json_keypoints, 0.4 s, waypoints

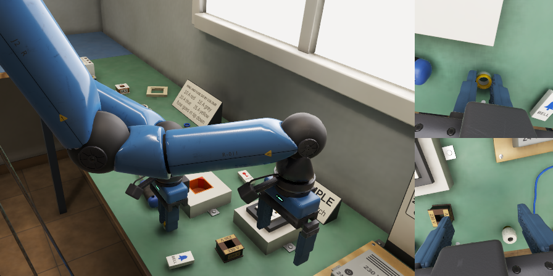R 487 -451 121, 0 0 -100, 0 -100 0, 94. L 373 -206 20, 0 0 -100, -1 -100 0, 22. Base. Camera 73 -800 635, 48 72 -50, 84 -53 4
{"right": {"points": [487.2, -450.6, 241.1, 487.1, -393.6, 121.1, 487.1, -507.6, 121.1]}, "left": {"points": [373.4, -206.1, 140.0, 372.9, -227.3, 20.0, 373.2, -185.0, 20.0]}, "base": [0.0, 0.0, 0.000]}

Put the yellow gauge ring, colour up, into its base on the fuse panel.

{"right": {"points": [487.1, -450.3, 241.2, 487.1, -393.4, 121.2, 487.1, -507.4, 121.2]}, "left": {"points": [374.0, -205.3, 166.7, 373.6, -215.4, 46.7, 373.8, -195.2, 46.7]}, "base": [0.1, 0.0, 0.000]}
